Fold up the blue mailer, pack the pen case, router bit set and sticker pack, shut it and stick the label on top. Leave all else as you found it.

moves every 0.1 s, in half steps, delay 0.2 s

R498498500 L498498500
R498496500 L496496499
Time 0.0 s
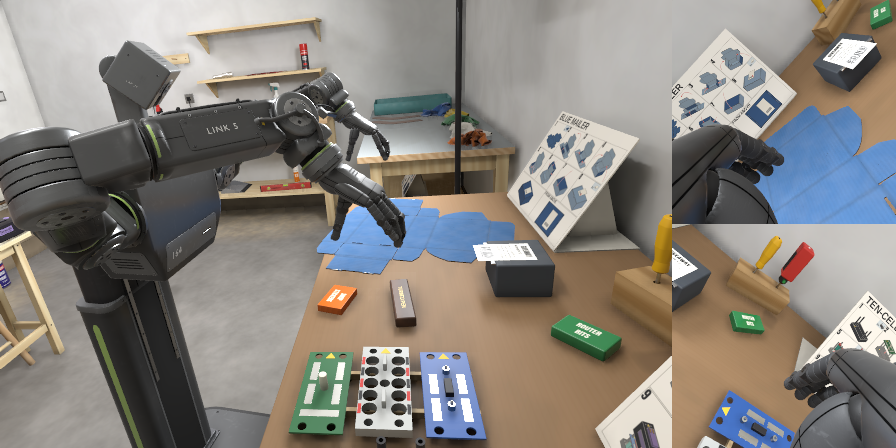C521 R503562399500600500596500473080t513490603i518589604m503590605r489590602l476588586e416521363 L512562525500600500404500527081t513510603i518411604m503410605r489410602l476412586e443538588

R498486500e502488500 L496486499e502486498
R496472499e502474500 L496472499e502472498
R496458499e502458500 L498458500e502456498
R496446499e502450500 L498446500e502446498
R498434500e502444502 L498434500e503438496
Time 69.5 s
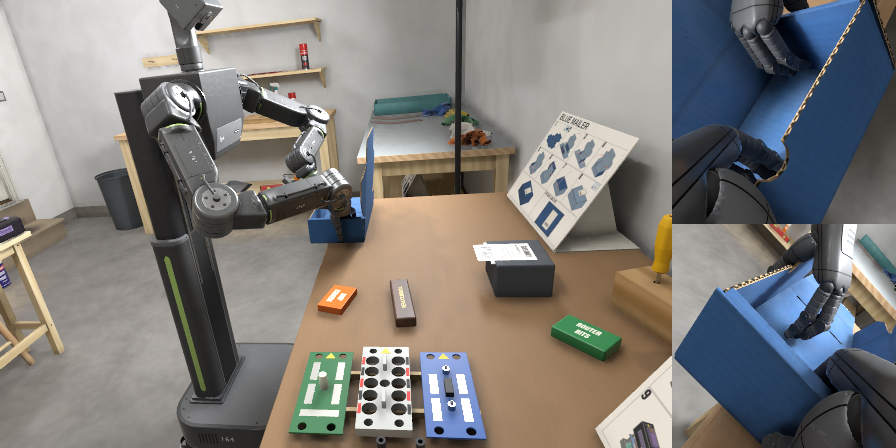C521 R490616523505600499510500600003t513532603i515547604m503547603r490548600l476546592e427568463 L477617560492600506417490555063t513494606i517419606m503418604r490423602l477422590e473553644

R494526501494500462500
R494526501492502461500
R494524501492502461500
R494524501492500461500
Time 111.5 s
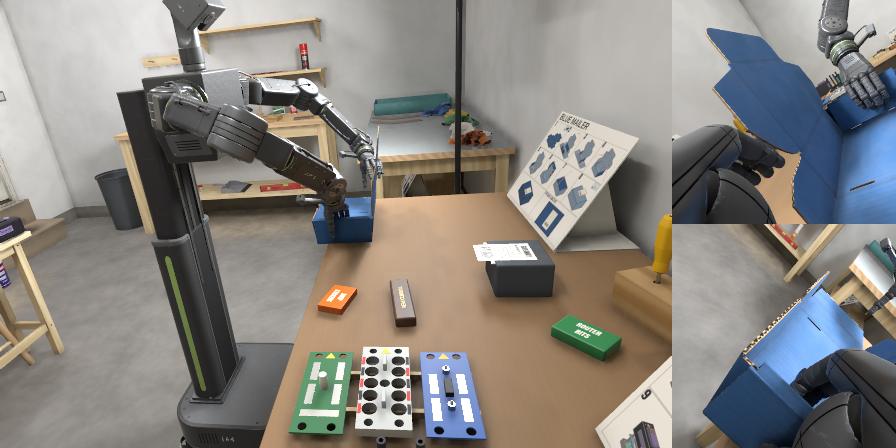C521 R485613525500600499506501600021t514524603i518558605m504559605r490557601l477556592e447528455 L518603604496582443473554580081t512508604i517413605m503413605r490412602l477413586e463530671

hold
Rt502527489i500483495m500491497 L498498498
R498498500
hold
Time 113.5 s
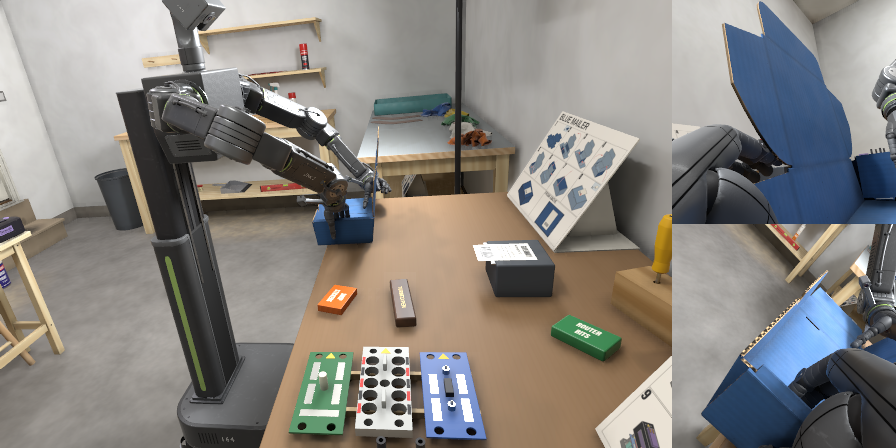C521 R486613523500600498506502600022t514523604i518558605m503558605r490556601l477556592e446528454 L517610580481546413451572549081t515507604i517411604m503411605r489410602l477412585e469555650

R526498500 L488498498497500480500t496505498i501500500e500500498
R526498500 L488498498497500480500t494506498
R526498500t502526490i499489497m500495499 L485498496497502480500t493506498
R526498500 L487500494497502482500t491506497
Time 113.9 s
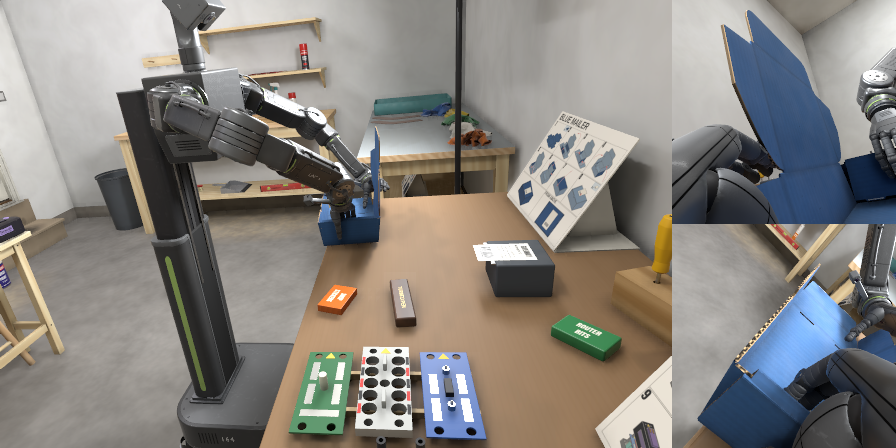C521 R490613522499600498505502600021t513522604i518555604m504556604r490556601l477556592e447529456 L516609581486547413458577548081t517508604i514411604m503411605r489410602l477412585e469555651

R526500500t502525491i499492498m500496499r500498500 L489500494500502486500t490507496i506499500
R522500501t504531486i499489496m500494497r500496499 L491502495500502490500t490507496
Rt505532485i499488496m500493497r500495499 Lt491508496i505499500
R508498501t506535484i499485495m500490497l500497500 Lt491508496
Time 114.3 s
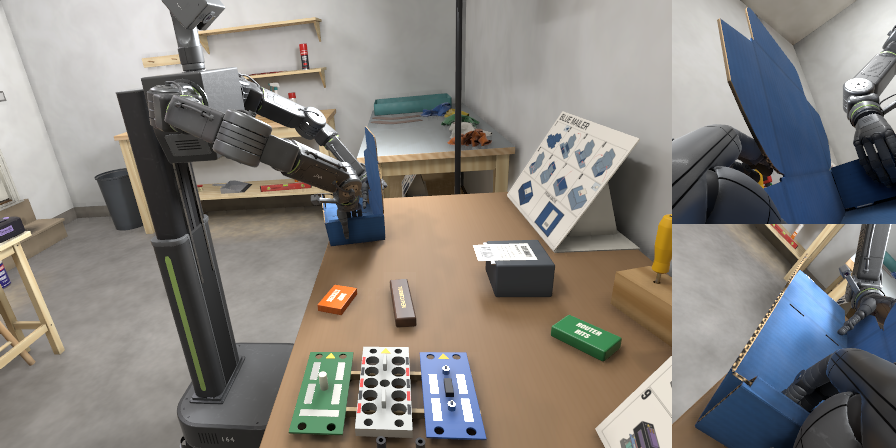C521 R494613522499600498505502600020t511523604i518554604m504556605r490557602l477556592e448530457 L515608580490546412464581547081t514508604i517412605m503411605r489410602l477412585e468555651

R502498500r500494498 Lt492508496
R500498498t507534484 Lt491509495i505498499
R500498498l501497499
R500498498 Lt491510495
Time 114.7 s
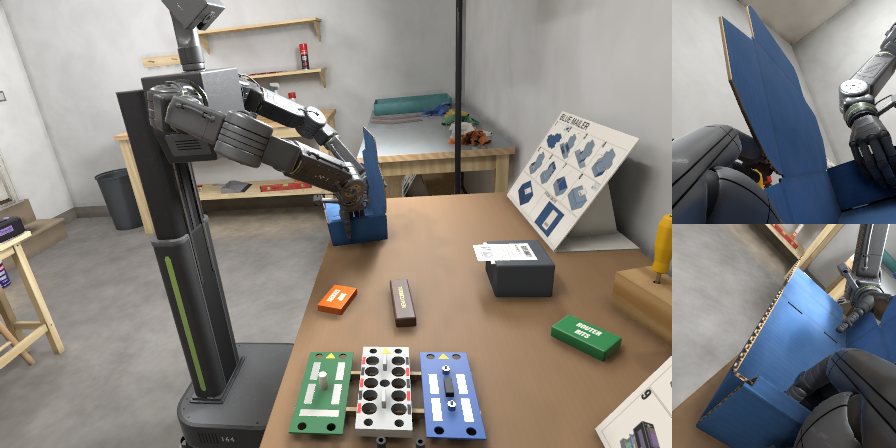C521 R495613522499600498505502600017t511524604i517553604m503556605r489557602l476555592e449531458 L515608580490547412465581547081t514508604i517411604m503411605r489410602l477412585e468555651

R500498498 Lt490510495
Lt490511495
Rt508533484m501490496l500498500
hold
Lt489511494i503497499
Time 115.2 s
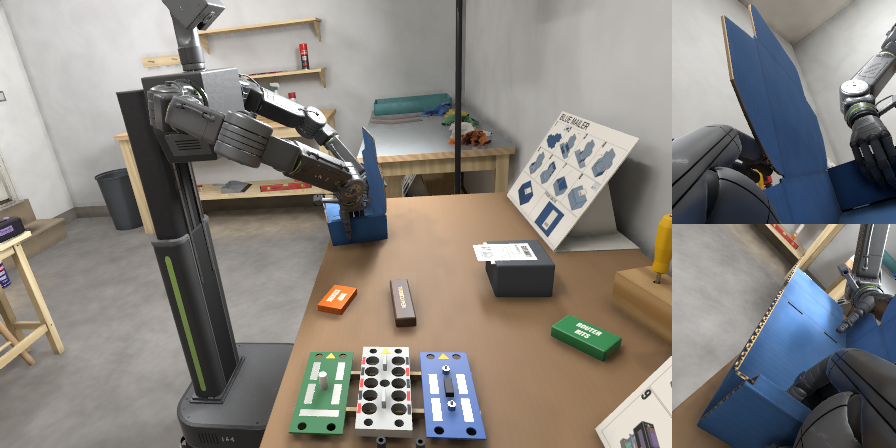C521 R495613521499600498505502600017t511525604i517553604m503556605r489557602l477555592e449531458 L515608580490547412465581547081t514509604i518412605m503411605r489410602l477412585e468555652

R500500498
Lt489512494
hold
Lt489513493i503498499
R496498501
R490498503t508532484l499497500 L497506496499504494500t489513493
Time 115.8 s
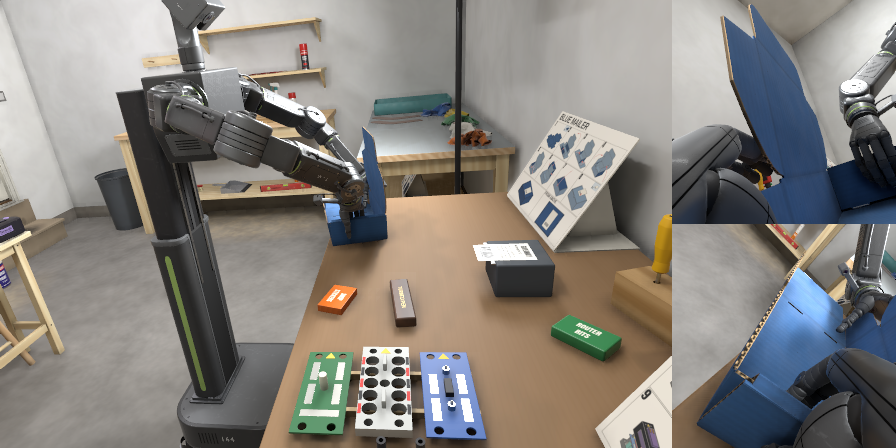C521 R495613521499600498505502600017t512525604i517553604m504556605r489557602l477556592e449531458 L515608581490547412465581547081t514509604i518410604m503411605r489410602l477412585e468554652

R483498507500504500500e502486498 L500506498499506492500t488513492
R477498512e499486496 L500506500499508492500
R474498514500504500500t508532484m499490496l500496499 L502506502499508492500t487513492i502498499
R474498516500504500500 L502506502499508492500
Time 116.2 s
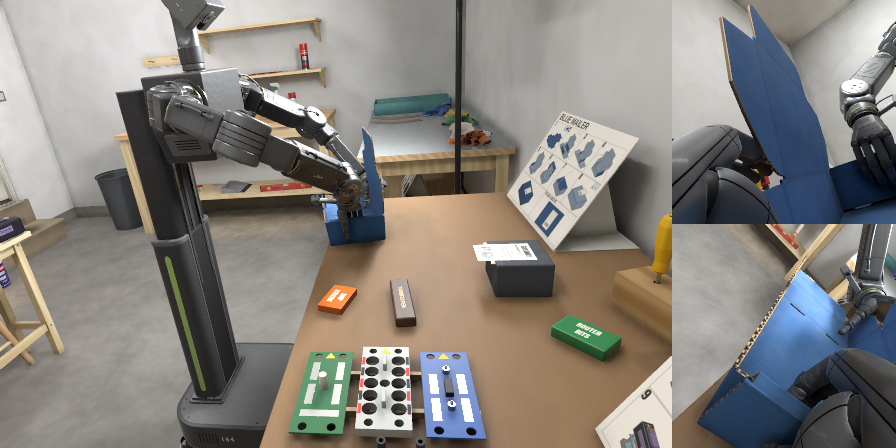C521 R494613522500600498505502600016t512525604i517553604m504556605r489556602l476555592e448530457 L515608580489547412467581548081t515509604i518411604m503411605r489410602l477412585e469555651

R474500516 L503506504501508492500
R474500516 L503506504501508492500t485513492
R474500516500504500500 L502506502499508492500t485512492
R476500516i500484494l500500501 L504506501499508492500
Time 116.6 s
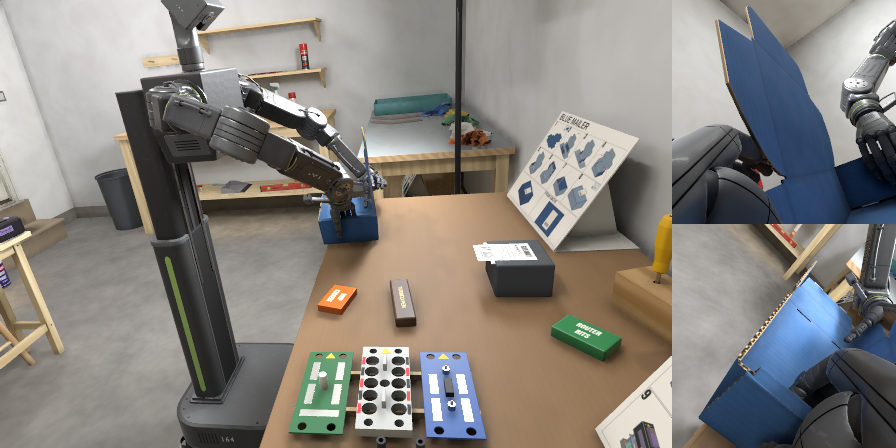C521 R489613524500600498507502600016t514525604i517554605m503555605r489555601l476553591e448528457 L516608580486547413470582549081t515510604i519412604m503411605r489410602l477412585e470555648

R480500515 L502506502499508492500t484511493i501497498
R486500512t504531485l501500500 L502506502t484510493
R489500510t502518493i500490497m501495498r500498500 L500506502499504494500
R493500507t500502500i500499500m500499500r500501500l500500499 Li501496498
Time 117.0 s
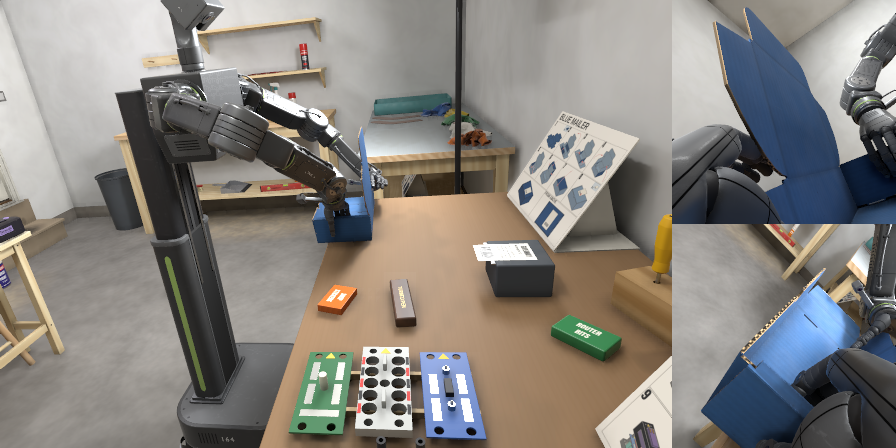C521 R485613526500600498508502600016t516526604i518554605m503555605r489554601l476552592e448527456 L516608580483547414474583550081t515510604i519412604m503411605r489410602l477412585e471556645

R497500507t499499500i499501500m500501500r500502500l499501500 L500506500497502494500t485510494
R499500506t499499500i499501500m500502500r500502500l499502500 Li500496498
R499500506t500500499i500501499m500502499r500503500l499503500
R501500506t500500499i500502500m500503500r500503500l500504500
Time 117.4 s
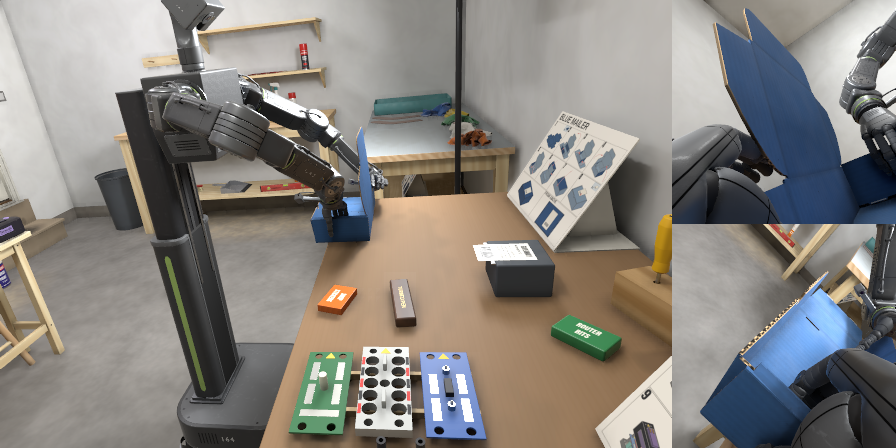C521 R484613528500600498508502600021t515522605i517556605m503556605r489555601l476553591e448527456 L517608581482547414475583550081t516509604i518411604m503411605r489410602l477412585e471556644

Ri500503500r500502500 Li500496497
Rr500500501
Rt500503499r500499500 Lt484510493i501495497
Rt500504499
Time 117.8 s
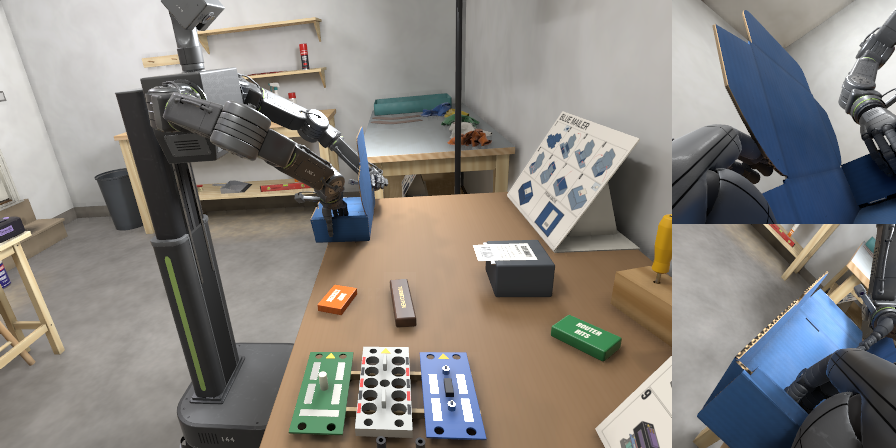C521 R484613528500600498508502600028t515519604i517559605m503559605r489558601l476556591e449527457 L517608581482547414476583550081t516510604i518411604m503411605r489410602l477412585e471557644

Rt498501500i501500500r500502501l501504500 Lt483510493
Rt498504500r500498501l501500500 Lt483510493
Rt498509499i500496500m501498500 Lt483510493i501496498
Rt500514497i500493499m501497499
R500500500t501522493i500490497m500495498
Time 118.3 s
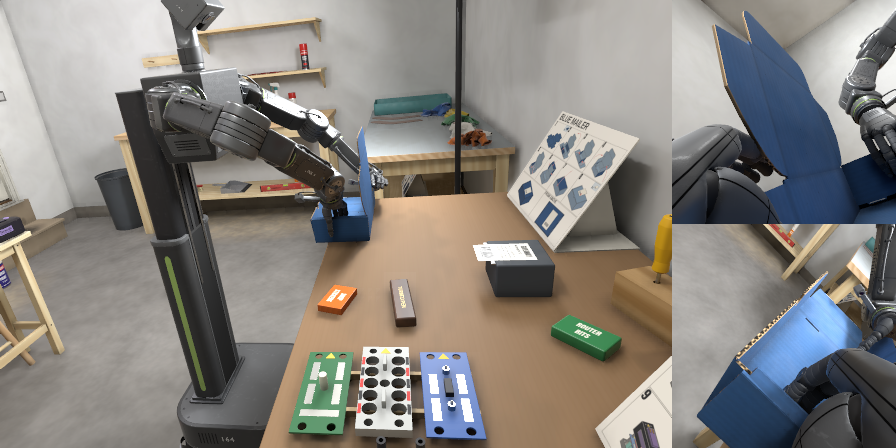C521 R484613528500600498508502600028t514519604i518560605m503559605r489558602l477559592e449527457 L517608581482547414476583550081t514509604i518409604m503411605r489410602l477412585e471557644

R499500496t503532486i500485495m500492497 Lt484510493
R499500494500498500500t502531486i499486495
R499498496t502528486i499485495m500493498r500498500l500498500 Lt489511493
R500498498t501524489i499485495m500493499r500496500l500496500
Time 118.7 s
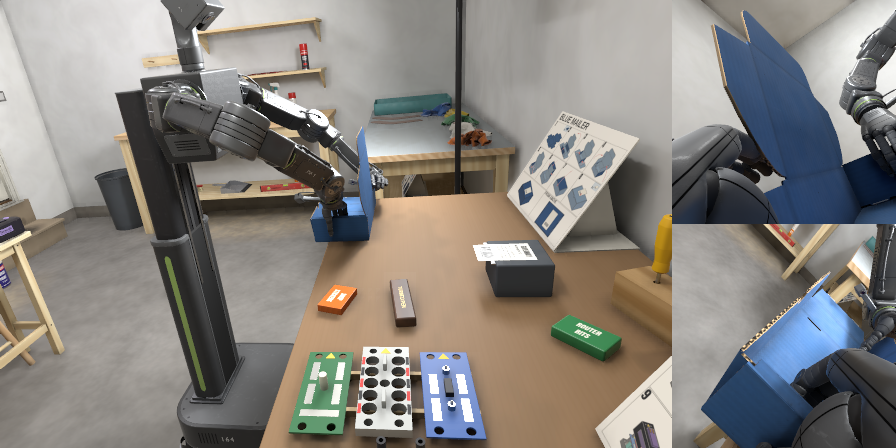C521 R484613528500600498508502600014t515527603i518554604m503554603r489555602l477557592e448527457 L517608581482547414476583550081t510508604i517409603m503411605r489410602l477412585e471557644

R502496498i499484494m500493498
R501496496t501523489i499484494m501492498r500496500l500496500 Li501497498
Rt502523488i500483493m501491497r500497500l500496500 Lt492511494
R499498496i500482493r500497500 Lt493512494
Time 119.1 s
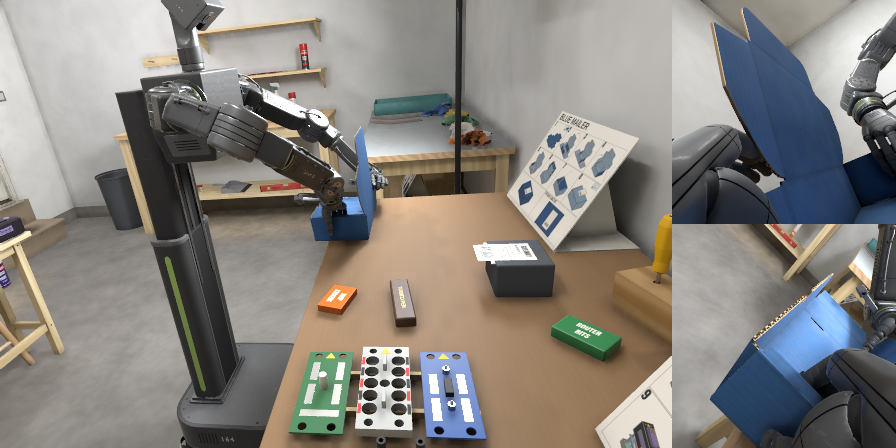C521 R484613526500600498507502600005t515534601i517551604m503551603r489552602l477554592e447527456 L517608581482547413476583550081t510508603i517409603m503411605r489410602l477412585e471557644

R499498496t502523488m500490496r501494498 Li502498498
R497500494 L496506499
Rt503524488i502481492m500489495r501494498l499499500 Lt494512493
R499502496
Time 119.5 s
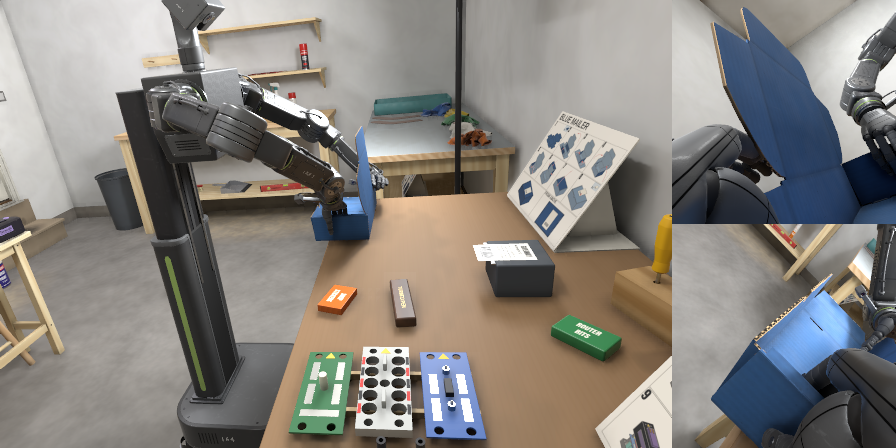C521 R484613526500600498507502600004t514534601i515551604m504550604r489550603l477550592e447527455 L517608581482547413476583550081t510508604i517409603m503411605r489410602l477412585e471557644

R499502496e505496503 Lt494512494i502498499
hold
Lt495512494
Lt496512494i501499499
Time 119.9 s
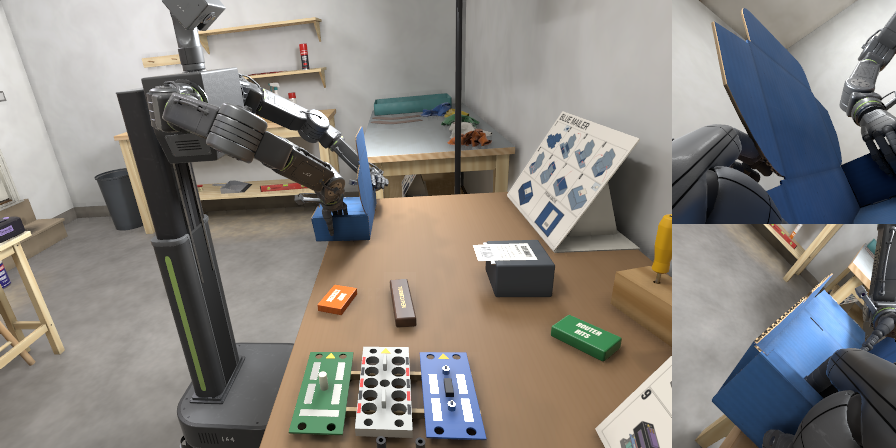C521 R484613526499600499507502600003t514534602i514551604m502550604r489549603l476549592e447527455 L517608581482547413476583550081t511508604i518408603m503411605r489410602l477412585e471557644

Li501499499
Li501499499
Lt496511495
L498504500503498504500t497511495
R498500498 L502498502502492516500
R498500500 L507494507507488519500t498509495i501500499m500501500r500502500l500501501
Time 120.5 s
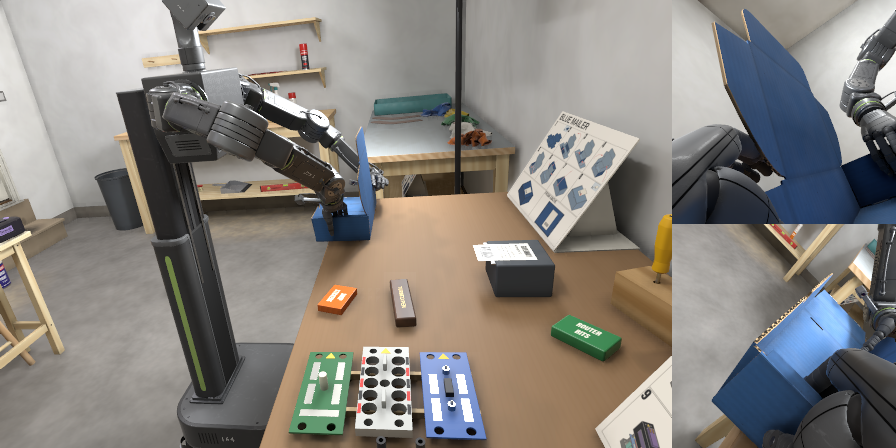C521 R484613526500600498507502600003t514534602i514551604m502550604r489549603l476549592e447527455 L517608581483547413476584550081t511508604i518409603m503411605r489410602l477412585e471557644

R498500502 L511490521514488512500t498509496
L513486534524492500500t499506497i499500500r500501500
R496498503 L513484545531496489500t498502499i499500500
R496498503500502498500 L511484549534498483500t502494503i499501500m500501500r500502500l500502501
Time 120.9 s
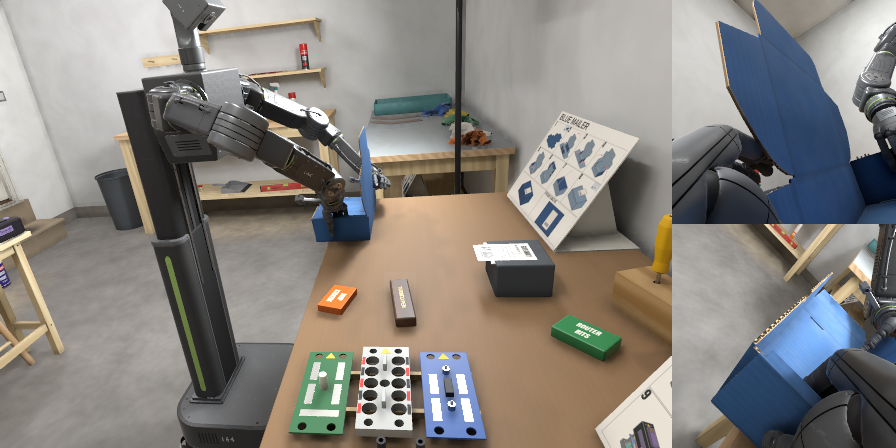C521 R484613526499600498507502600003t514534602i514550604m502550604r490549603l476549592e447527456 L518607581483549414466579551081t510514601i519412605m503411605r490412602l477412586e471554648

L507486549535500480500t503486506i500504502m500503501
L505488548535500480500t504479506i500507502m500505501
L503488544535500480500t502477505i500509502m500506501
L503488544535500480500t501483502m500505500
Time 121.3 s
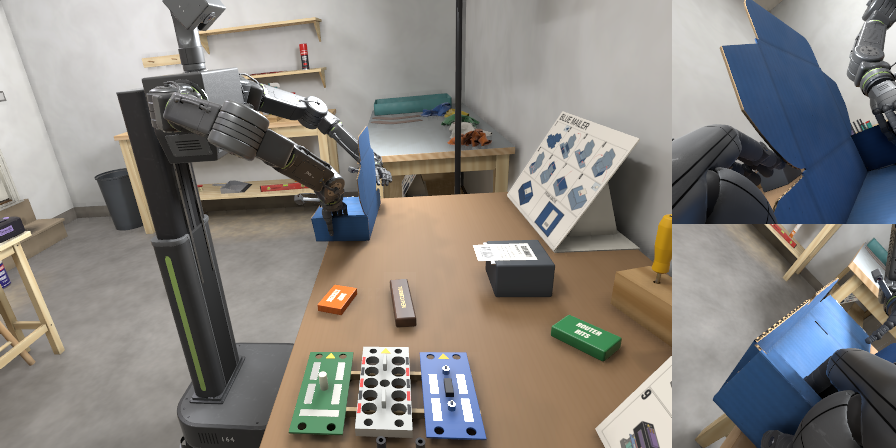C521 R484613526500600498508502600003t514534603i514550604m502549604r490548602l476549592e447526456 L521606590489565425471570565081t510510603i517415606m503412605r490413602l477414587e470545657

Rt501524487i503480491r500498499 L500490542535500480500t500511498i500494498m500498499
Rt499523487i503480491r500498499 L482484541534496483500e477442546
L439470538526484484500t500516497e441438578
Rt498523488i501481492 L400456533518474487500
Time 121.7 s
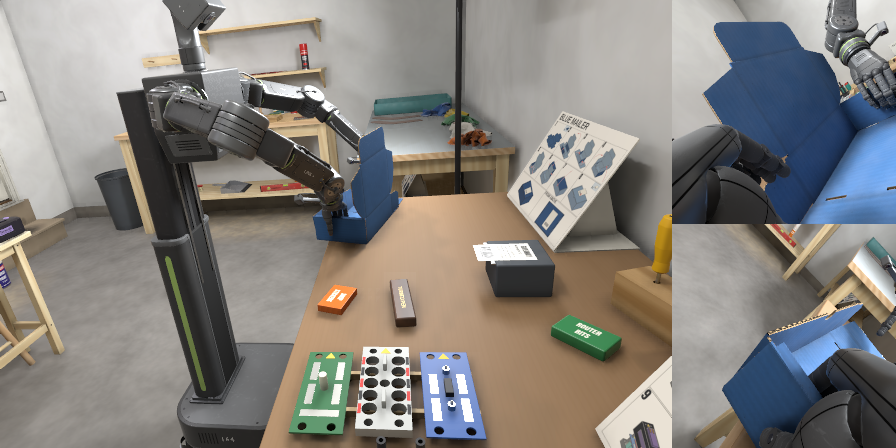C521 R484613526500600498508502600002t516534602i514551604m503547603r490544601l476549592e447526456 L522605598498581441478557579059t512491607i517422607m503418606r490414602l477415587e468536664

R496498501500500500500 L375448531512468488500
R496498501t496524487i497485493 L380450506511466492500
Rt496527485i492493497m501494496 L401458460512462498500
L423468417513460506500m500499500r500499500
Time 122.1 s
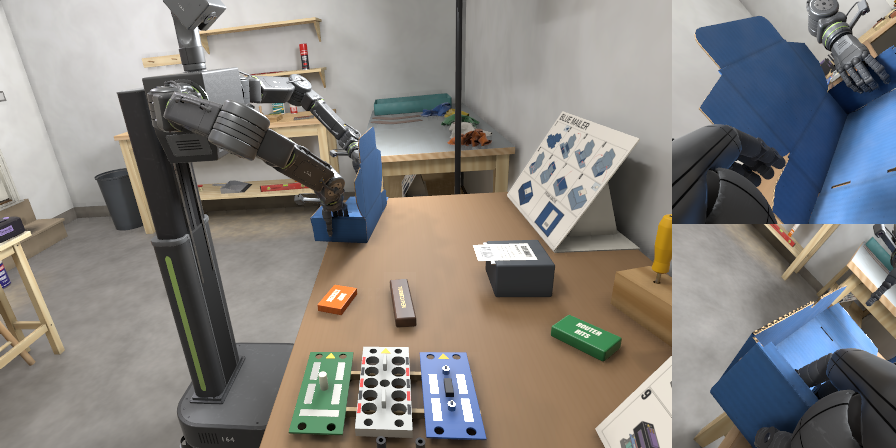C521 R484613526500600498508502600003t519531603i525548604m503546603r490545601l476549592e447526456 L509599605512588454472548583080t512507604i518414605m503414605r490414602l477415587e453525680

Rt498528486i496486495m501490496r501495498l500499500 L432476395516460510500t500501500
Rt498525487i498481492m501489495l500497500 L440480398518462513500i500499500e523558478
L454486410520464515500m500499500
L466496420521468521500t500501500i500499500r500499500l500499500
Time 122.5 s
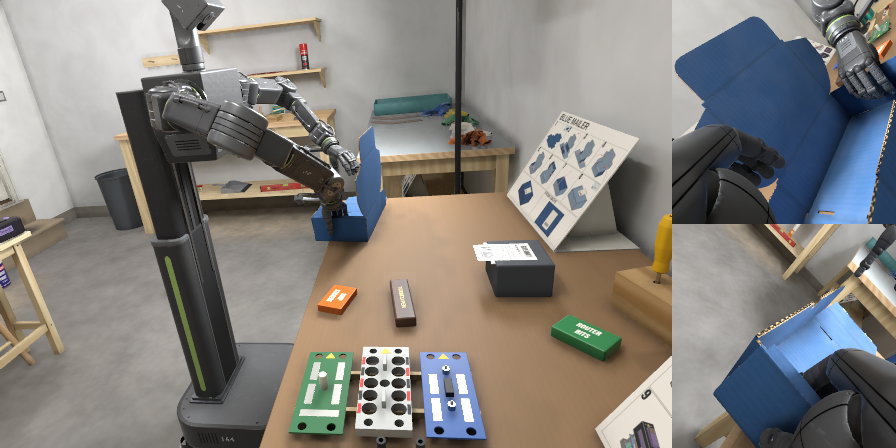C521 R484613526500600498508502600003t516534602i518551605m503548603r490546601l476549592e447526456 L494593595521592466452540578081t512507604i517414605m503414605r490413602l477415587e442529686

Rt497527486i495484493 L475506427524472525500
L477512431527476528500m500499500l500499499
L478514433529476528500
Ri497483492 L478512433529476528500t501501500i500499500m500499500r500499500
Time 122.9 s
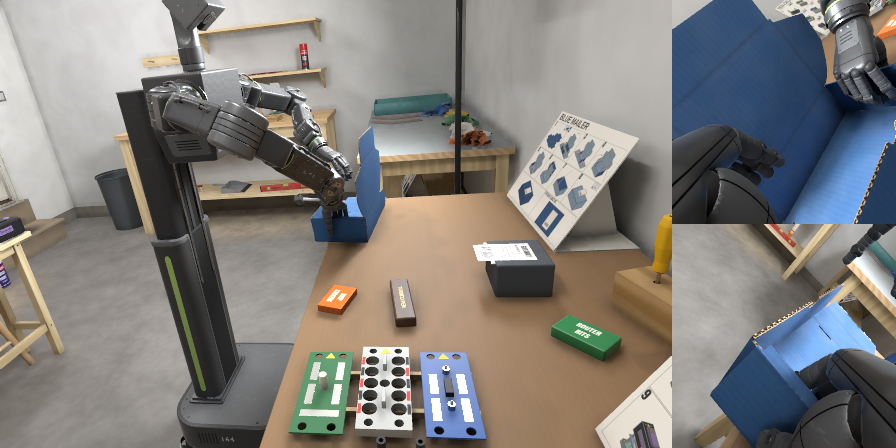C521 R484613526500600498508502600003t517532603i521549605m503546603r490545601l477546592e447526456 L488592580515597481433524570081t512509604i518412605m503413605r490412602l477414587e453537677

L478512433529476528500e584522384
Ri500481491 L481518438524478525500t500501500r500499500l499497498e574504388
L483534452519482519500m500499500e557494408
L485552470512488512500i500498499r500499500e537494434
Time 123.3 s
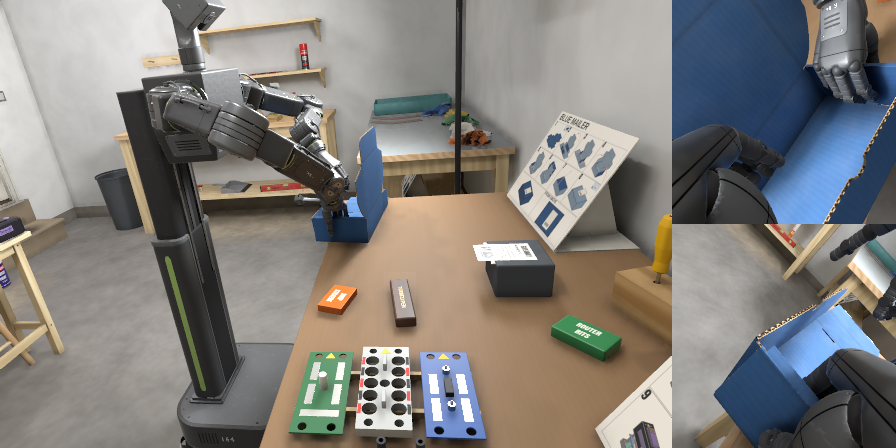C521 R484613526500600498508502600002t515533603i513549604m503547603r490545601l477546592e447526456 L484595569498600499421499561081t513510604i518413605m503412605r490411602l477416588e469544660

L488570488m500499500e520498459
L490576500t500501500e505512479
L490574503e496524488
L490566503
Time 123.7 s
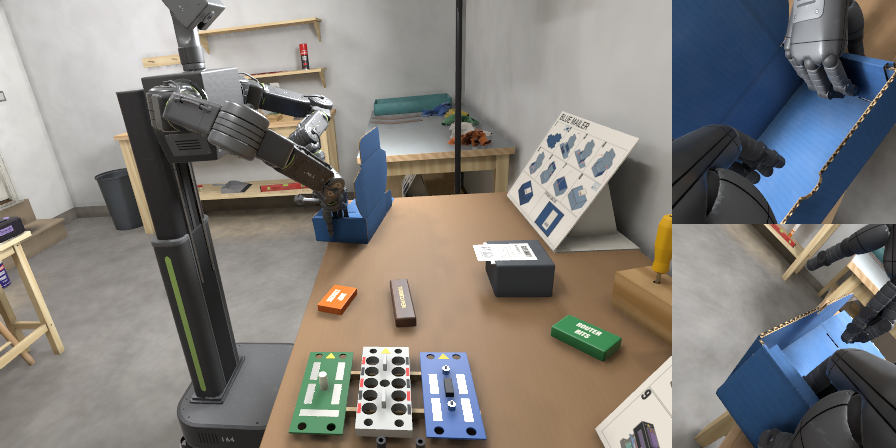C521 R484613526500600498508502600002t516533603i515549605m503546603r490544601l477546592e447526456 L481603562488599507417486553081t513510603i517414605m503411605r489410602l477415587e477543647

Rt497526486 L490556503500500500500
L492542501t500498501i500498500m500502500r500502500l499498499
L496524501
L498520500t500498501i500499500m501503501r500504500l499500500
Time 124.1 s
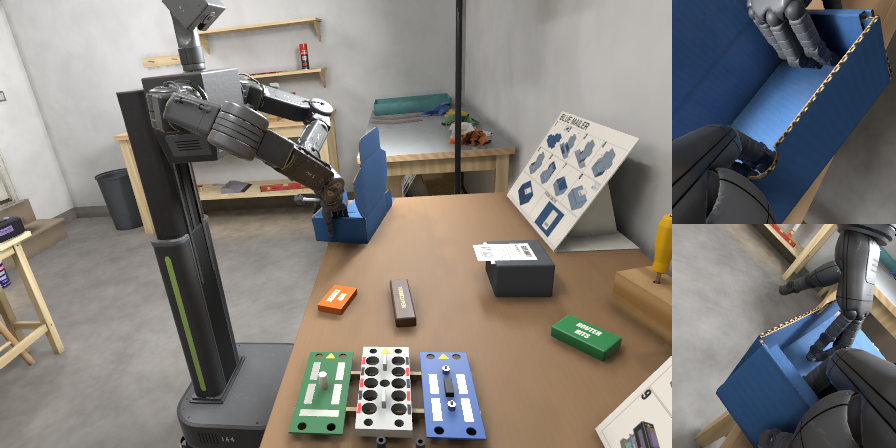C521 R484613526500600498508502600002t516533603i515549605m503546603r490544601l477546592e447526456 L480615563488599507417486553081t512511603i517414605m503411605r489410602l477415587e476548645

L500516500t500493502i500503501m501504502l500501500
L502516500t500485503i500508502m501507503r500504500l500502501
Rt496526486 L502516500t500476503i500512502m501509503
L502516500t501476501i500513502m501509502r500504500l500501501
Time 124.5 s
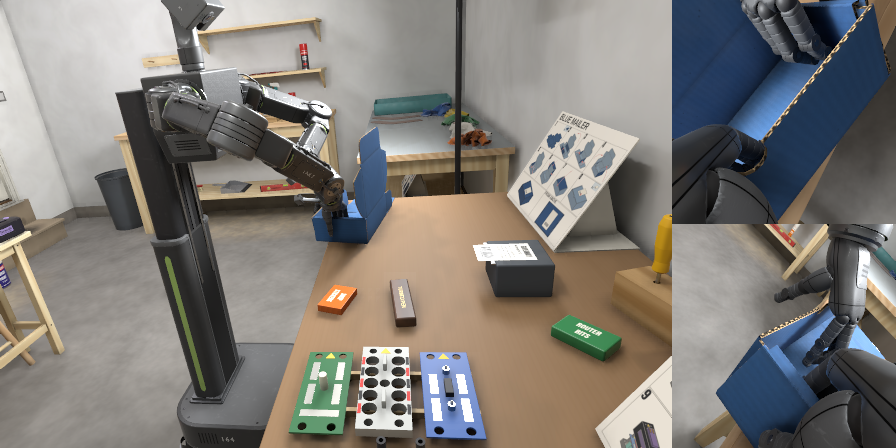C521 R484613526500600498508502600002t516533603i515549605m503546603r490544601l477546592e447527456 L480617562491599506416489553081t513507604i517414605m503413603r490414602l477416588e475549645

L500518500t502470496i500519501m501511501
Lt501484497i500515501m501508501r500504500l500502501
L497518505t499514499i501513499m501511501r500514500l500506502
Lt499523500i501508498m500502500r500508500l500506502
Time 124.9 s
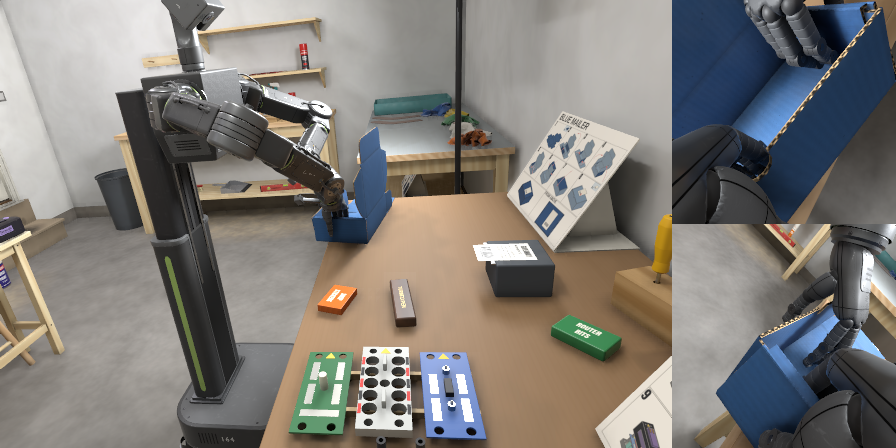C521 R484613526500600498508502600002t516533603i515549605m503546603r490544601l477546592e447527456 L481616561492600505416490554045t514478606i517420607m503421605r490418602l477419589e475549644

Lt499526500i501503499m500495500r500499500l500499500
Rt495526487r500497498 Li501502500m499491500r500493500
Lm499490501r500494500
L497516505t500503499m499490501
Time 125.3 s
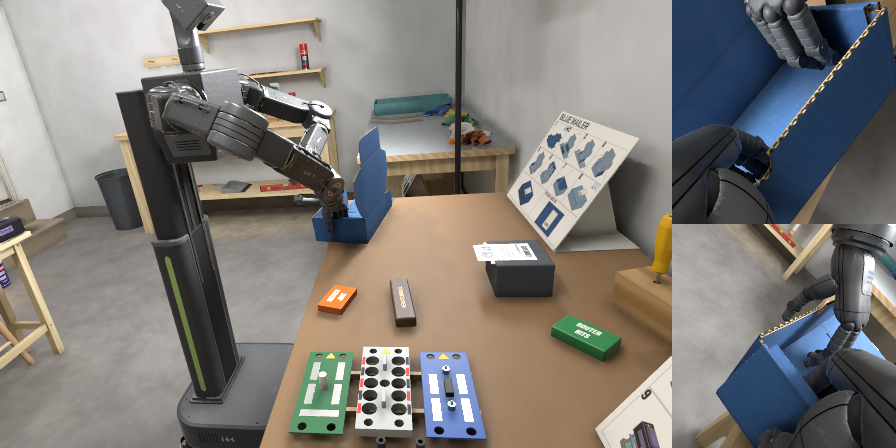C521 R484613526500600498508502600002t516533603i515549605m503546603r490544601l477546592e447527456 L482617561491599505416490554055t513492605i517421604m504428604r490426602l477423591e475549644

Lm499490501
L499512504t500503500i502502502m499486501r500497500l500497499
L497506505t500503500m499485501
L499500504505504505500m499484501
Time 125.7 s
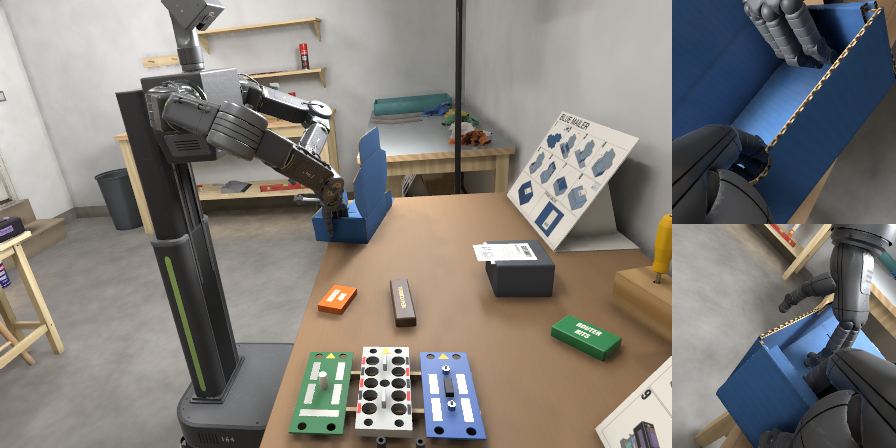C521 R484613526500600498508502600002t515533604i515549605m503546603r490544600l477546592e447527456 L481617561491599505416489554065t513500604i517419604m504425604r490420602l477420590e475549644

L503496504505508505500t500504500i502500501m499481499r500496500l500497499
L509494507503518504500t500504500i501498501m499480499r500496500l500497498
L514494512503530504500t500505499i499494499m499482497r500495500l500496498
L516502512502534502500i499495499
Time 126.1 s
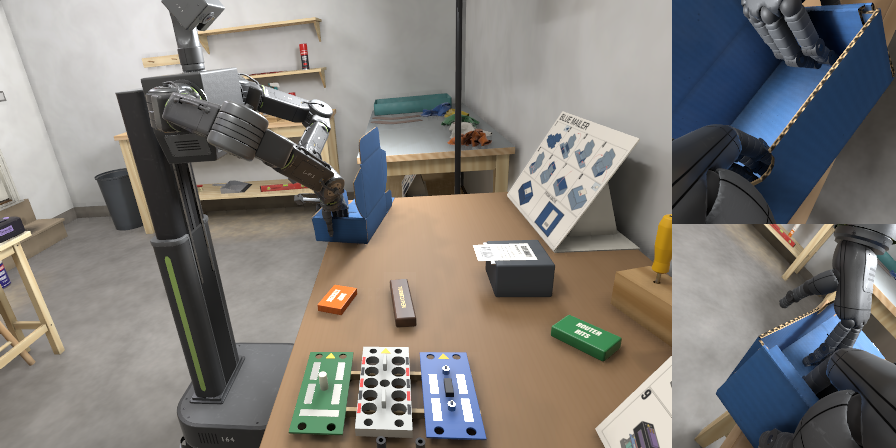C521 R484613526500600498508502600002t515533604i515549605m503546603r490544600l477546592e447527456 L481616562490599507418488556077t512505605i519419606m503413605r490416603l477417588e476548644

L517514507500526502500m500502500e507478503
Rt495526485r500498499 L514520500t500499500i499500500m501512502r500502500l500501501e505492495
L510520499t500493502i499503501m501510503
L506518497t500485503i499507502m500510503r500504500l500503502
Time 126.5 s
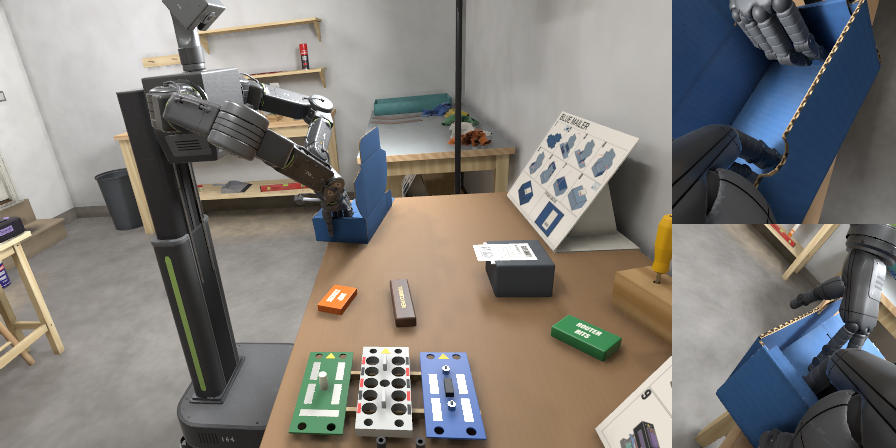C521 R484613526500600498508502600002t515533604i515549605m503546603r490544600l477546592e447526456 L485616563491599509429487569081t512508604i518413605m503403603r489412603l477413586e476544647

Lt500485502r500503500l500503502
L504518499t500494501i500502501m500506503
L502518500r500502500
R498500500497500494500 L502518500t500502500m500504502
